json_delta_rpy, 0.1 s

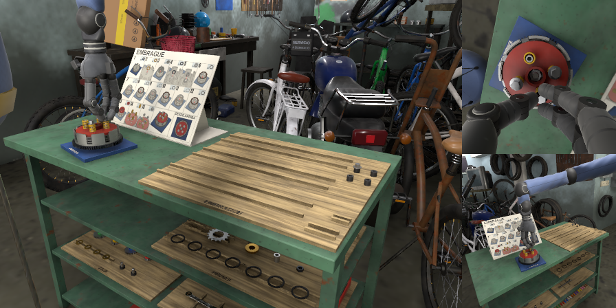R 749 123 113, 1 0 -100, 99 -11 1, 0, tips 0 -12 176, 15 8 177, -15 9 177. Base. Camera -171 -511 403, 90 24 -37, 25 -97 0

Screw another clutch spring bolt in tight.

{"arm": {"thumb": {"thumb_x": 0.0, "thumb_y": -3.0, "thumb_z": 1.0}, "index": {"index_x": 0.0, "index_y": 2.0, "index_z": 0.5}, "middle": {"middle_x": 0.0, "middle_y": 2.0, "middle_z": 0.5}}}
